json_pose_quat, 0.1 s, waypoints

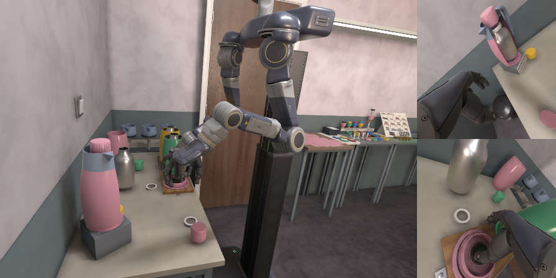R 361 -224 93, 0 0 -100, 66 -75 0, 71, tips 15 3 125, 24 89 125, 7 90 125, -10 40 62, -21 39 56. L 379 305 313, 0 0 -100, -100 -1 0, 64, tips 15 -7 124, 24 -86 125, 7 -86 125, -10 -40 66, -21 -39 60. Base. Camera 493 908 635, -27 -92 -29, -96 26 8
{"right": {"position": [0.361, -0.224, 0.093], "rotation": [0.000, -0.935, -0.355, 0.001], "gripper": 0.071, "thumb": [0.015, 0.003, 0.125], "index": [0.024, 0.089, 0.125], "middle": [0.007, 0.090, 0.125], "ring": [-0.010, 0.040, 0.062], "little": [-0.021, 0.039, 0.056]}, "left": {"position": [0.379, 0.305, 0.313], "rotation": [0.000, 0.709, -0.705, -0.002], "gripper": 0.064, "thumb": [0.015, -0.007, 0.124], "index": [0.024, -0.086, 0.125], "middle": [0.007, -0.086, 0.125], "ring": [-0.010, -0.040, 0.066], "little": [-0.021, -0.039, 0.060]}, "base": [0.000, 0.000, 0.000]}

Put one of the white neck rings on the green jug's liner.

{"right": {"position": [0.440, -0.219, 0.059], "rotation": [0.000, -0.924, -0.383, 0.001], "thumb": [0.015, 0.004, 0.125], "ring": [-0.010, 0.040, 0.064], "little": [-0.021, 0.039, 0.058]}, "left": {"position": [0.380, 0.304, 0.313], "rotation": [0.005, 0.706, -0.708, 0.004], "thumb": [0.014, -0.007, 0.124], "middle": [0.007, -0.085, 0.125], "little": [-0.021, -0.039, 0.059]}, "base": [0.001, 0.000, 0.000]}
